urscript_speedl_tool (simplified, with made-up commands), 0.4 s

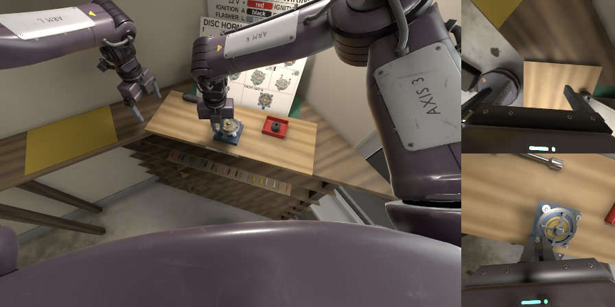R -45 512 404, 0 100 0, 100 0 3, 15. L -296 476 476, 0 100 0, 32 0 95, 110. Base. Camera 590, 0 86 50, 100 0 0

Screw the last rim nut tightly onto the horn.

right: speedl(in_tool([0.000, 0.002, -0.001, 0.00, 0.00, -2.01]), a=5)
right: rq_move(220)
left: speedl(in_tool([0.000, 0.000, 0.000, 0.00, 0.00, 0.00]), a=5)
left: rq_move(0)
set_base([0.000, 0.000, 0.000])
